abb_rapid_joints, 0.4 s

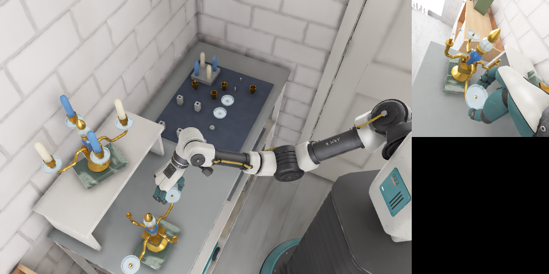R joints 42 6 72 26 -82 -32, 635 -214 169, 2 2 -100, 84 55 3, 52, tips 16 12 124, 24 79 125, 6 79 125, -10 43 56, -22 42 51. Torso joints 458. Base. Camera 574 339 1272, -6 -57 -82, -99 12 -1
MoveAbsJ [42.4,5.9,71.6,26.4,-81.6,-32.0], vmax, fine, tool0;
g_MoveTo 51.6;
Set_thumb [15.7,12.3,124.4];
Set_index [23.7,79.1,125.2];
Set_middle [6.3,78.8,125.0];
Set_ring [-10.3,42.7,55.6];
Set_little [-22.1,42.2,50.6];
Set_torso [458.3];
Set_base [0.0,0.0,0.0];

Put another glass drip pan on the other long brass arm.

MoveAbsJ [42.1,5.8,70.6,26.5,-80.4,-32.6], vmax, fine, tool0;
g_MoveTo 36.5;
Set_thumb [15.8,25.3,122.4];
Set_index [22.8,73.3,124.4];
Set_middle [6.3,73.0,123.6];
Set_ring [-10.4,43.0,55.3];
Set_little [-21.4,41.3,51.4];
Set_base [0.0,-0.1,0.0];
